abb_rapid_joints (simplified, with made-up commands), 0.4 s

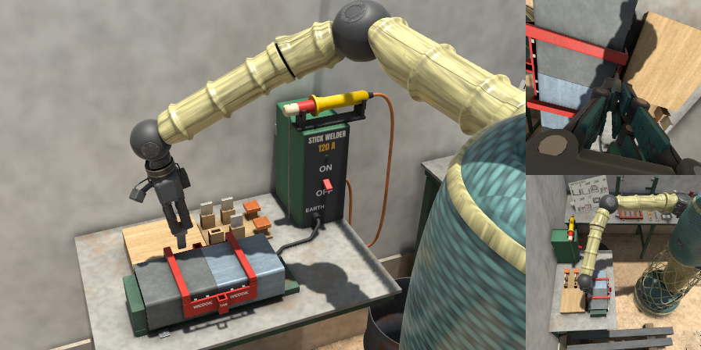R joints 100 18 52 75 -72 -70 -15, 856 -101 184, -8 -16 -98, 90 -43 -1, 9. Torso joints 767. Base. Camera -63 582 1049, 58 -61 -55, -73 -69 -1
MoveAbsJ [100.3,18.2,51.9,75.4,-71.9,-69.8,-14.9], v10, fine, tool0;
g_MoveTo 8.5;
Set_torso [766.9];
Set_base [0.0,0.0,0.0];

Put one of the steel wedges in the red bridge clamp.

MoveAbsJ [99.7,17.9,51.5,75.0,-72.0,-69.1,-15.2], v30, fine, tool0;
g_MoveTo 0.0;
Set_base [0.2,0.0,0.0];
